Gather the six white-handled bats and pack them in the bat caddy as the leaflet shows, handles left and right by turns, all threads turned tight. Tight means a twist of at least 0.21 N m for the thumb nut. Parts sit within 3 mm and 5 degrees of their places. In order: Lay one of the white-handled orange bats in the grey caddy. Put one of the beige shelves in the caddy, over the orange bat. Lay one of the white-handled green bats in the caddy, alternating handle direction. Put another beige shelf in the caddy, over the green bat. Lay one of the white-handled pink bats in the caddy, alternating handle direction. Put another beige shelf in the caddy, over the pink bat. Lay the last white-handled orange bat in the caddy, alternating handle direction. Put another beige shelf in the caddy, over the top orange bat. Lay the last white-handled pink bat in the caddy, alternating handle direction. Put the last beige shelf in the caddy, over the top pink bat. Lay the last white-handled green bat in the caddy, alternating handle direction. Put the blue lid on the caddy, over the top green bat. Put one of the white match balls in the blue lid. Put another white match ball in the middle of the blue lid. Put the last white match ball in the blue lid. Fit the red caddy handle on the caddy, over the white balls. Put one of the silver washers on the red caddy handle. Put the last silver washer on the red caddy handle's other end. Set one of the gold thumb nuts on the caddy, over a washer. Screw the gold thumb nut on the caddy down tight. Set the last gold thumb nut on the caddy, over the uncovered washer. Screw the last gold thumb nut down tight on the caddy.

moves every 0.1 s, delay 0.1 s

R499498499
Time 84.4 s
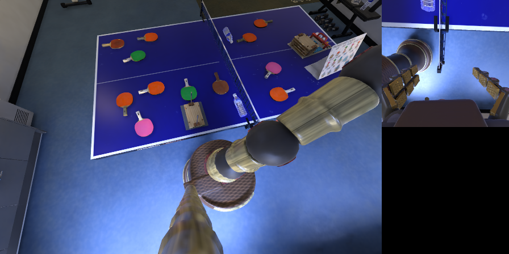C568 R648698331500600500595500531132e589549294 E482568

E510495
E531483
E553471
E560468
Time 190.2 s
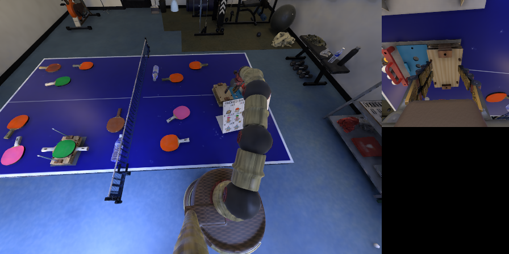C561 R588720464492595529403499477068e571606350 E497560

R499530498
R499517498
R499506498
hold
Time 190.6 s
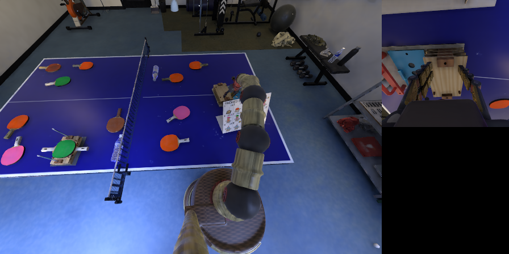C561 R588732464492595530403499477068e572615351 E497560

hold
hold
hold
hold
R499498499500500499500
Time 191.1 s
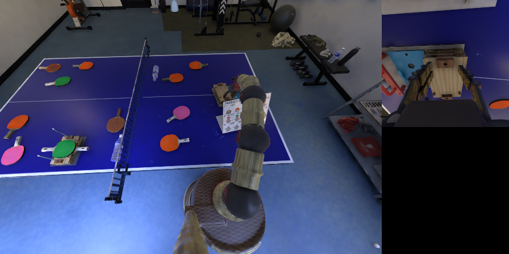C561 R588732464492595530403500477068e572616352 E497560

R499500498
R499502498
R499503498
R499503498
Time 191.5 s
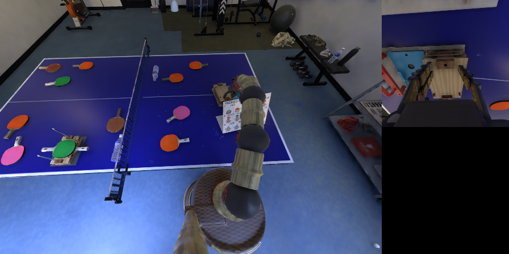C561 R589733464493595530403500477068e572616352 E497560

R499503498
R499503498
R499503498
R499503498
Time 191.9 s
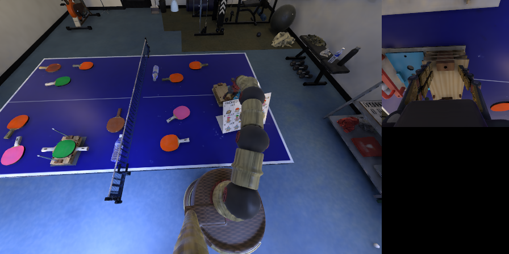C561 R588736463493595530403500477068e572618352 E497560

R499504499
R499503499
R499502498
R499500498
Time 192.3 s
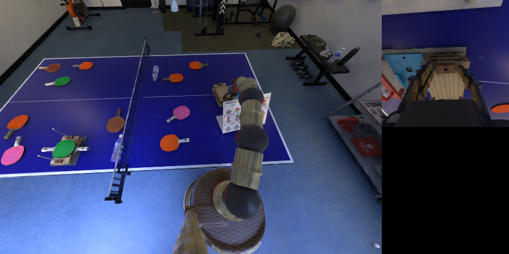C561 R588738463493595530403500477068e572620352 E497560

hold
R499498499501500500460
R499498499501500500460
R499498498500500500460
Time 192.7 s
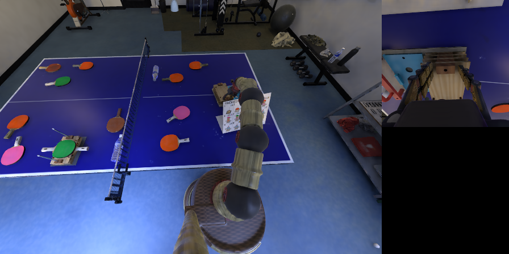C561 R588739463493595530403500477068e572620352 E497560

hold
R499497499
R499497499500500500460
R499498499500500500460
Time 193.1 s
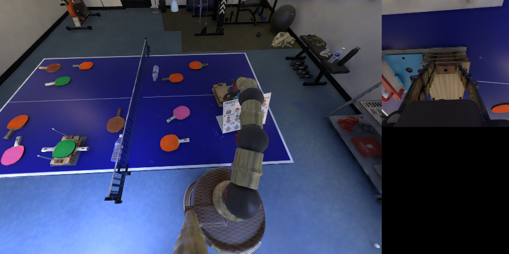C561 R588739463493595530403500477057e572620353 E497560

R499498498500500500460
R499498498500500499490
R499498498500500499490
R499498498500500500490
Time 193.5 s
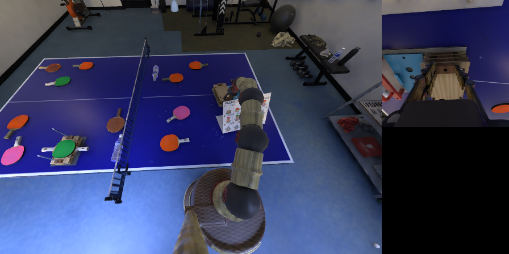C561 R588738464494595530403501477050e572620353 E497560

hold
hold
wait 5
R499495498
R499492498
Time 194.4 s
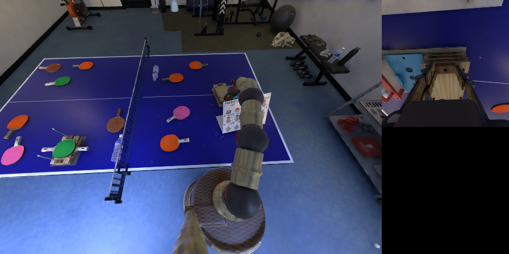C561 R588738463493595530403500477049e572620353 E497560

R499488499
R499485499
R499482498
R498480496
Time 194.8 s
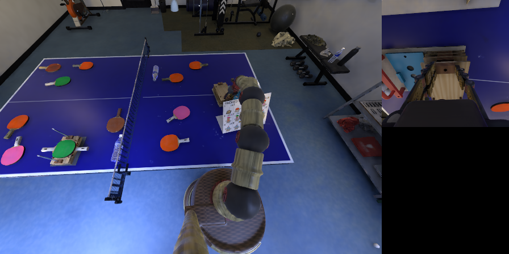C561 R588735463493595530403500477049e572617352 E497560

R498475495
R498470495
R498464494
R498460493
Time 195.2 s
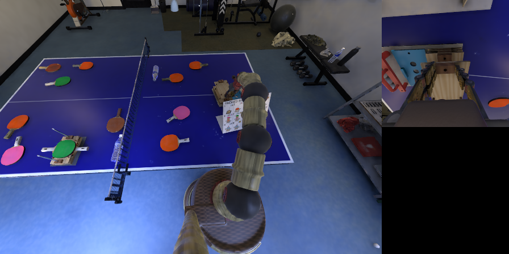C561 R588726462494595530403501477049e571609350 E497560

R498455493
R498451492
R497450492
R496452492
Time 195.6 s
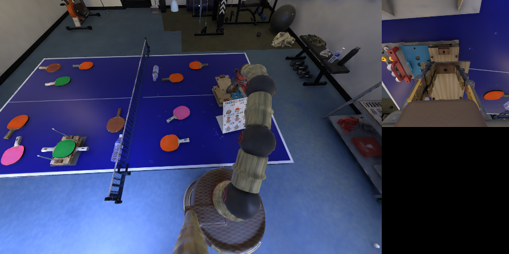C561 R588708460494595530403501477049e570595345 E497560

R495458492500497500500
R493464491500495500500
R490472490501493500500
R487477490501491501500
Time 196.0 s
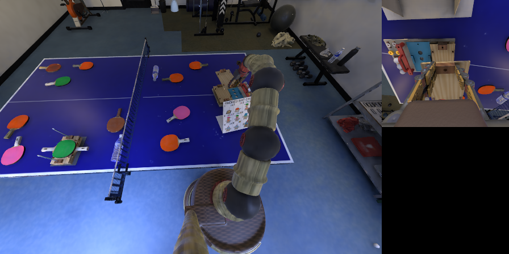C561 R586690457493595530404501474049e569584340 E497560

R485483489500488501500
R483488488500485500500
R479493487500482500500
R476495486500480500500
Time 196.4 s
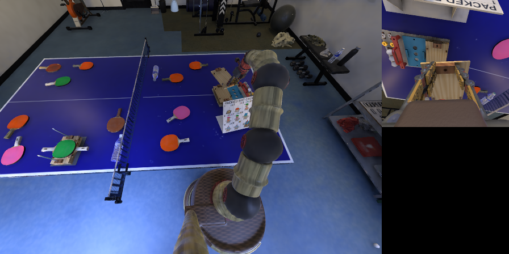C561 R580683452487595528410501457049e567578336 E497560

R475497484500478500500
R473496483501477501500
R470496481500475501500
R468496480500473500500
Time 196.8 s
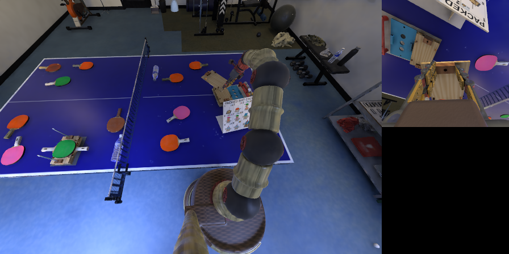C561 R569682446479595523429501430049e565575334 E497560

R467496480500471500500
R467497479500471501500
R466497479500471501500
R467496479500471501500
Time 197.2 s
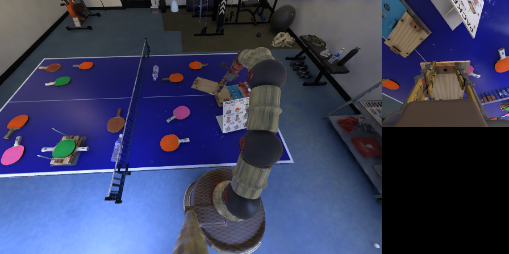C561 R556682438472595512464501407049e560573333 E497560

R467495479500471500500
R468496480500471500500
R467496480500471501500
R468497479499471501500
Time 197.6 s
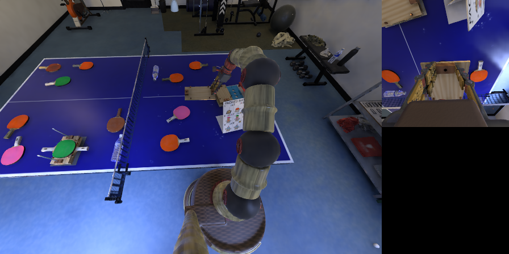C561 R541681430470595499508501400049e554572333 E497560

R468496479499471500500
R468496480500471501500
R468496480500471501500
R469497479499471501500
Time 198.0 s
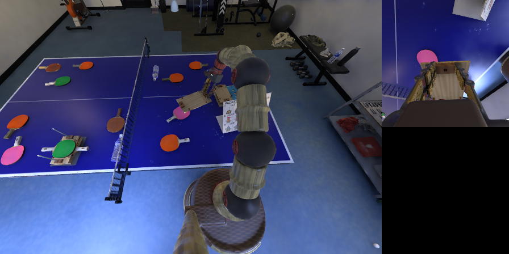C561 R528680421474595485550501414049e547571333 E497560

R469496480499472500500
R470496481500473500500
R472496481500474501500
R475497482499476501500
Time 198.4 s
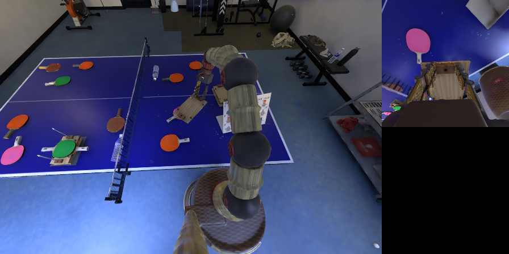C561 R514679413483595476582500443049e538571332 E497560

R478496484499478501500
R480496486499480500500
R481497487499482500500
R483497488500484500500
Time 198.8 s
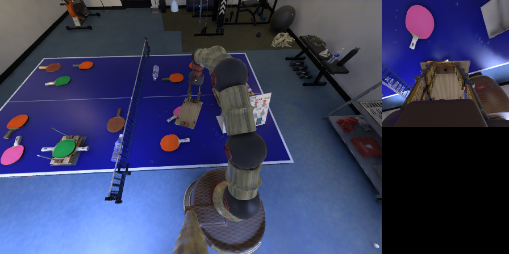C561 R504678406492595471597500474049e530570331 E497560

R486497490499487501500
R489496491499489501500
R492498492499491501500
R493498494499492500500
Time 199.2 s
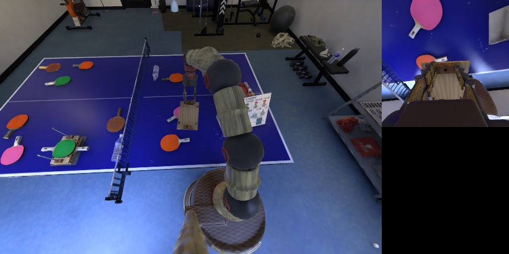C561 R497678403499595469600500495049e525570330 E497560

R495497495499495500500
R497497497500497500500
hold
R501498498
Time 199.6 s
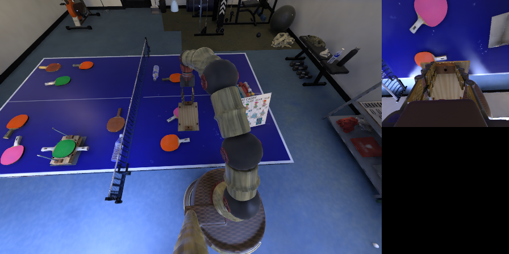C561 R494678401501595469600500504049e523570329 E497560

hold
hold
R501498499499499500500
hold
B499502500
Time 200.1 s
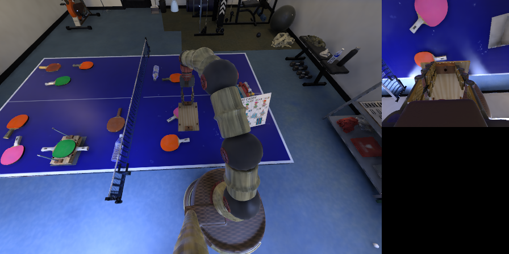C561 R494678401501595469600500505049e523570329 E497560

R501497498 B498506500
B496510500
B494515500
B492519499
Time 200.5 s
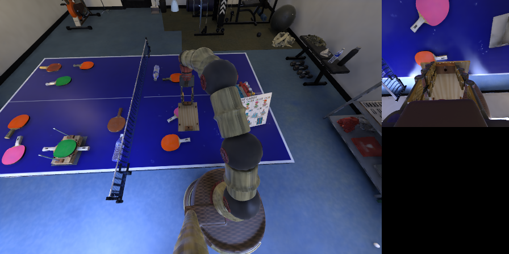C561 R493678400501595469600500505049e522570328 E497560

B491523499
B490527500
B488531500
B486534499
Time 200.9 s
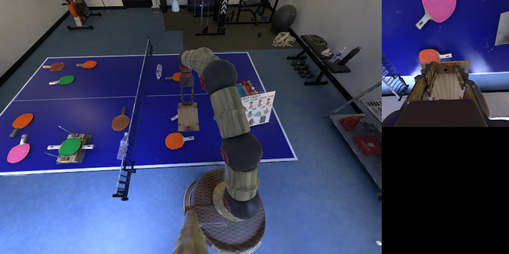C561 R493678401502595469600500505049e522570329 E497560

B485538499
B483541500
B482544500
B481546499
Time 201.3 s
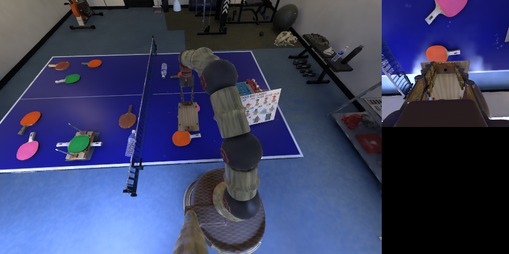C561 R494678400502595469600500505049e522570328 E497560

B481548499
B480551499
B479553499
B478554499
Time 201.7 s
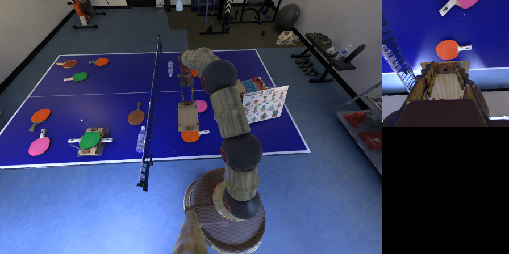C561 R494678401502595469600500505049e522570329 E497560

B478554499
B478555499
B478555499
B478555499
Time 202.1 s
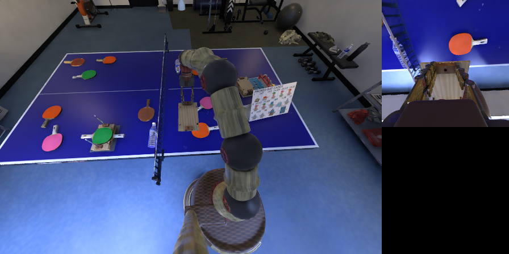C561 R494678401502595469600500505049e523570329 E497560

B478555499
B478554499
B479553499
B480552500
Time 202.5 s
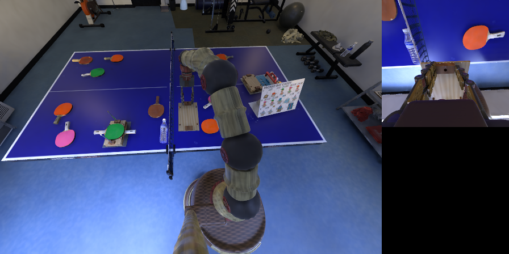C561 R494678401502595469600500505049e523570329 E497560

B480550500
B481547499
B482545499
B483543499
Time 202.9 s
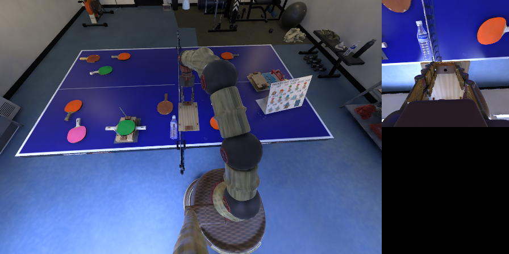C561 R494678401502595469600500505049e523570329 E497560

B484540499
B485536499
B487532500
B488529500
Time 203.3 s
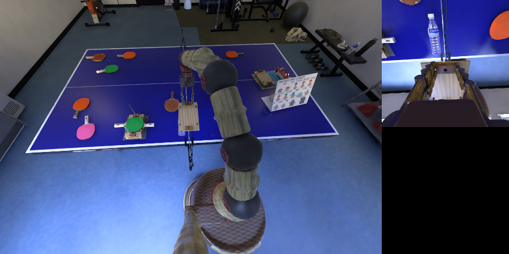C561 R495678401502595469600500505049e523570329 E497560

B490526499
B492521499
B493517500
B495513500
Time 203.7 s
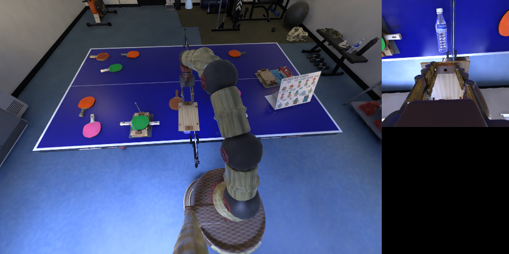C561 R495678401502595469600500505049e524570329 E497560

B497508500
B498504500
B499507500
B500518500
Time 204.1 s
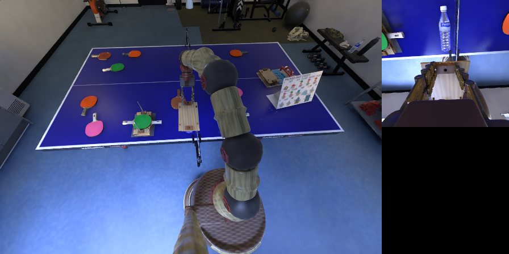C561 R495678401502595469600500505049e523570329 E497560

B501531500
B500540500
B500544500
B500540500
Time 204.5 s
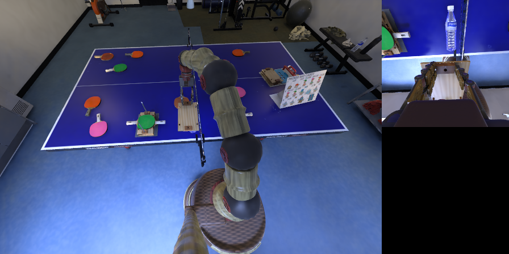C561 R493678401501595469600500505049e520570329 E497560

B500530500
B500515500
B501509500
B503515501
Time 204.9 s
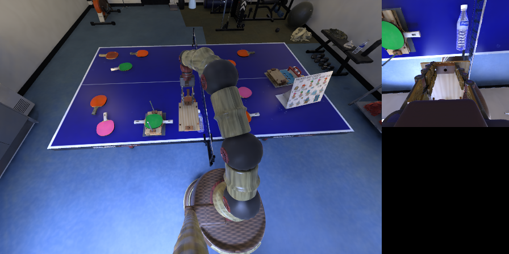C561 R497678401502595469600499505049e527569329 E497560

B504527501
B506539501
B508549501
B509557501
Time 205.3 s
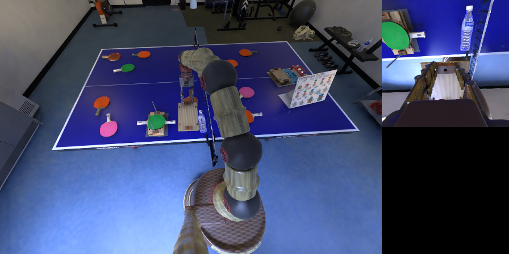C561 R492678401501595469600501505049e519571329 E497560

B510561501
B510563501
B510561501
B509557501
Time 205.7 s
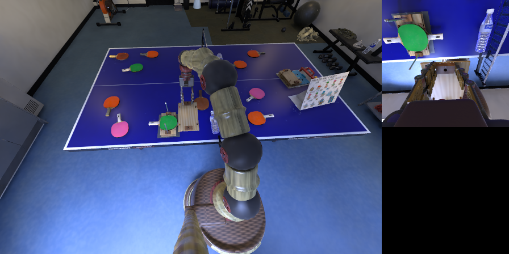C561 R494678401502595469600500505049e523570329 E497560

B508551501
B507542501
B505531501
B503518501
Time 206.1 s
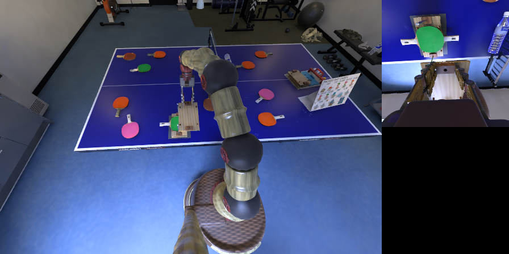C561 R495678401502595469600500505049e525569329 E497560

B502507500
B505503500
B512504500
B520507500
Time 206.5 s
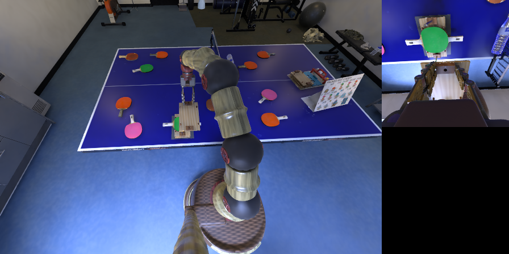C560 R495678401501595469600500505049e523569329 E497560

B525510500
B529512500
B530512500
B530512500
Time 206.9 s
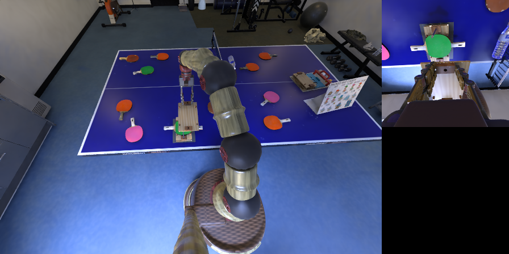C561 R494679401502595469600500505050e522571330 E497560

B527511499
B522509499
B516506500
B509503501
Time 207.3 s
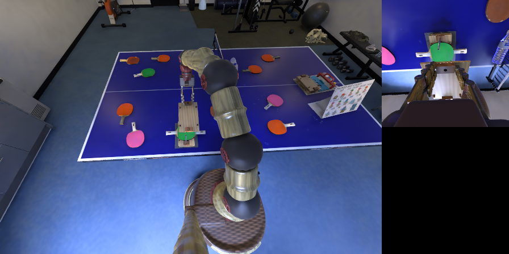C561 R494678400502595469600500505049e523570328 E497560

hold
hold
hold
hold
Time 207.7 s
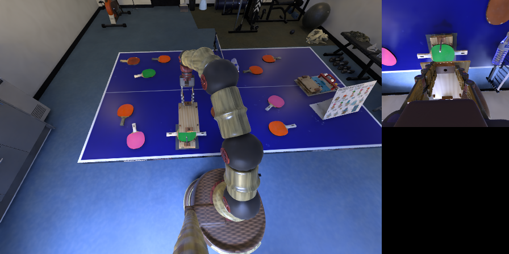C561 R494678400502595469600500505049e523569328 E497560

hold
hold
hold
hold
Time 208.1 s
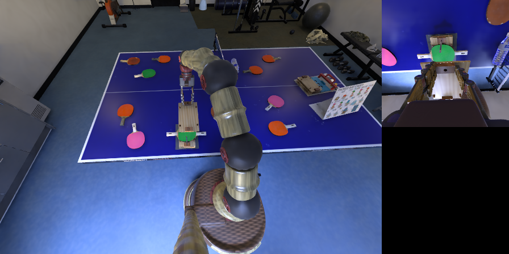C561 R494678401502595469600500505049e523570329 E497560

R501500497
R500505495499500500500
R498510493498500501500
R496513491498500501500
